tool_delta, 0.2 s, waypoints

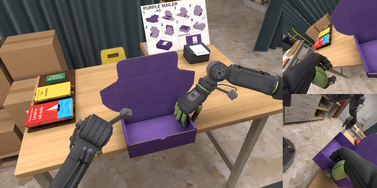R 146 608 538, -3 100 -1, -90 -3 -44, 15, tips 15 32 124, 21 62 125, 4 61 125, -13 63 121, -28 63 109. L -186 560 397, 0 100 1, 65 1 -76, 28, tips 15 -25 124, 21 -68 125, 4 -68 126, -12 -69 122, -27 -71 109. Base. Camera 1461, -4 64 76, 100 6 0

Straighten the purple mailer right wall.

R500500500500500500492t500504500i500495500m500495500r500496500l500495500 L500500500500500500501t500501500i500499500m500499500r500500500l500501500 B500500500
